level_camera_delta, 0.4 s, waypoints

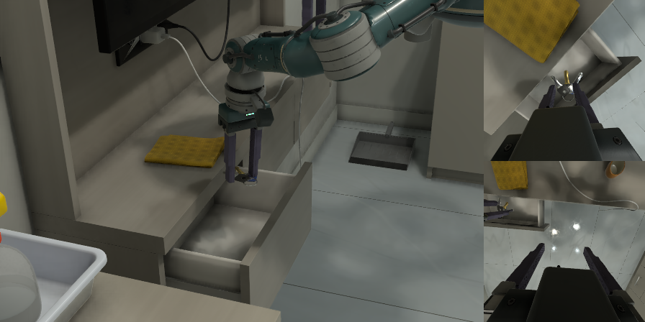R 128 413 1330, 0 100 0, 36 0 93, 80. L -18 603 1115, -6 100 7, 88 3 47, 36. Camera 762, -1 46 89, 100 3 0

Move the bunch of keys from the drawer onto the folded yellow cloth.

R500500500 L439448558510491505491
